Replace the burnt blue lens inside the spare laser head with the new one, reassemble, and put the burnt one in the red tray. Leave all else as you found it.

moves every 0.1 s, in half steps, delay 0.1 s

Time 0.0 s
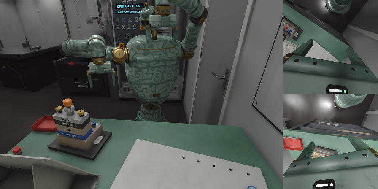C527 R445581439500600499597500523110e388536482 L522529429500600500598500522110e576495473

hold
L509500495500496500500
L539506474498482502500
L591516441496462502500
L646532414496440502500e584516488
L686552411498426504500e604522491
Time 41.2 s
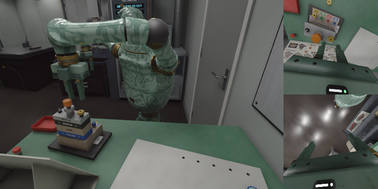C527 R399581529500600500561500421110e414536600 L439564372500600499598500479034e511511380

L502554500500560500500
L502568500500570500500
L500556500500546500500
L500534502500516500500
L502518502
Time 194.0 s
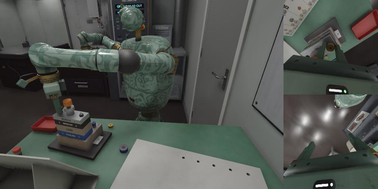C527 R399581529500600500561500421110e413536600 L414581380499600500444499583031e487534383

L500500500500386500500
L500500500500386500500
L500498500500386500500
L502498500500386500500e494516497
L502500502500384498500
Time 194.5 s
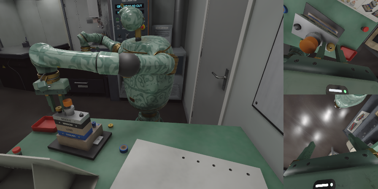C527 R399581529500600500561500421110e414536600 L414581380499600500401499487031e487536382

L502500502500384500500
L500500500500386500500
L502498500500388500500
L502498502500386500500
L500500500500386500500
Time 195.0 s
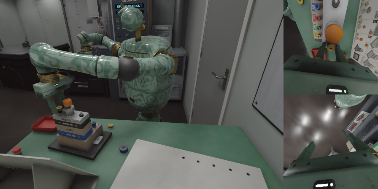C527 R399581529500600500561500421110e414536600 L414581380499600500467500406031e486540382

L500500500500408500500
L502500500500446500500
L502498500500478500469
hold
hold
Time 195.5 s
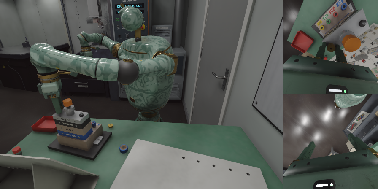C527 R399581529500600500561500421110e414536600 L414581380499600500535500406031e485543382

hold
L500500502500528500500
L500500502500574500500
L500500502500606500500
L500500502500616500500
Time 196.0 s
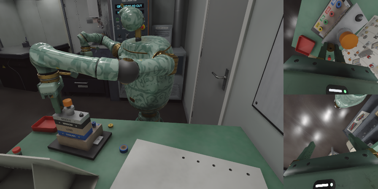C527 R399581529499600500561500421110e414536600 L414581380499600500509500400023e486542382

L500500504500618500500
L500500504500616500500e502496500
L500500504500618500500
L500500504500618500500
L500500504500616500500
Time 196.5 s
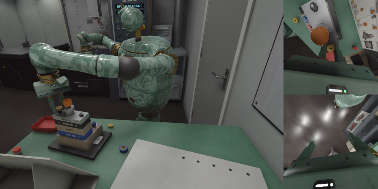C527 R399581529500600500561500421110e414536600 L414581379499600500415499448023e486539382

L500500504500616500500
L502500504500618500500
L502500504500618500500
L502500504500616500500
L502500504500618500500
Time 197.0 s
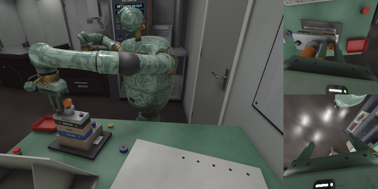C527 R398581529500600500561500421110e414536600 L414581379499600500415499553023e487535382

L502500504500618500500
L502500504500618500500
L502500502500616500500
L502500502500616500500
L502500502500618500500
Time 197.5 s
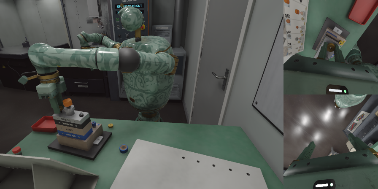C527 R399581529500600500561500421110e414536600 L414581380499600500510500599023e487532383

L502500502500620500500
L502500502500620500500
L502500502500622500500
L502500502500594500500
L502500500500546500500
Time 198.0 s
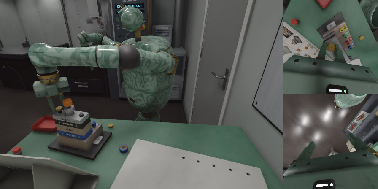C527 R398581529500600500561500421110e414536600 L414581380500600500594500535025e487530384

hold
hold
L502500500500500500508
hold
hold
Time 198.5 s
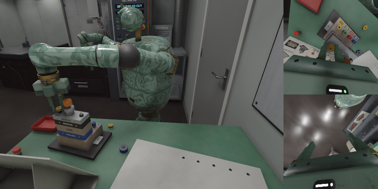C527 R399581529500600500561500421110e414536600 L414581380500600500599500516031e487530384

hold
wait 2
L500478500
L502460502500498500500
L506456517500480500500
L511466533500458500500
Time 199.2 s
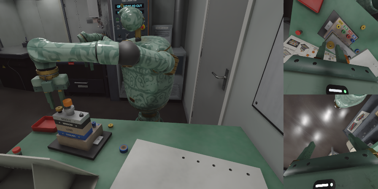C527 R399581529500600500561500421110e414536600 L414576380500600500598500519031e487527385

L524494557500436500500e524500482
L543526575500418500500e532518467
Re500500500 L561554573502408500500e541536458
L574570564502400500500e547552453
L582578545502398498500
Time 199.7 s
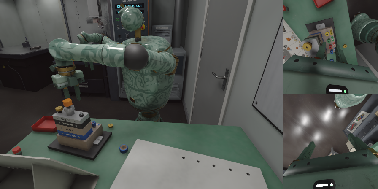C527 R398581529500600500561500421110e414536600 L425582397499600500561501579031e494529379

L585586529502398498500
L589590517502398500500
L587590511500398500500
L579586510500404498500
L565578513502416498500
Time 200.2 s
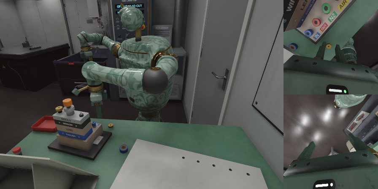C527 R399581529500600500561500421110e414536600 L448606404499600500469500595031e511547368

L545558511502438498500
L525536509500462498500
L512516505500482500500
hold
L500500500
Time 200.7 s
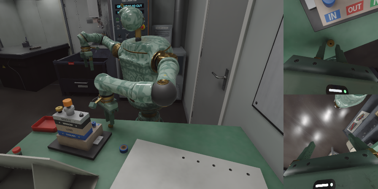C527 R399581529500600500561500421110e414536600 L457617406499600500433499574031e518558366

hold
hold
hold
L502514502
L502528502498500498500
L502530500
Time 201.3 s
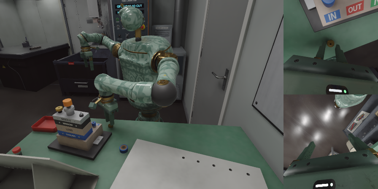C527 R399581529500600500561500421110e414536600 L457618406499600500433499574031e518559366

L500524500
L500516500
L500510500
hold
hold
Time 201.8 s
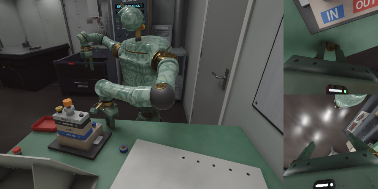C527 R399581529499600500561500421110e414536600 L457624406500600500433500574031e517562367

L502502500500500500469
hold
hold
hold
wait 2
L502492500
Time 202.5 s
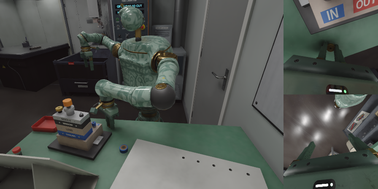C527 R399581529500600500561500421110e414536600 L457624406500600500433500574023e518562367

L500476500500494500500
L498452498500466500500
L497432494500436500500
L493418485500416500500
L488410477500404500500
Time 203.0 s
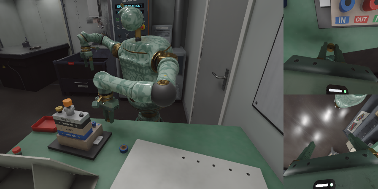C527 R399581529500600500561500421110e414536600 L456612405499600500412499547023e518558366

L481412468500400498500
L478416460500398498500
L475422453500400500500
L471426447500400500500
L468430440500398500500
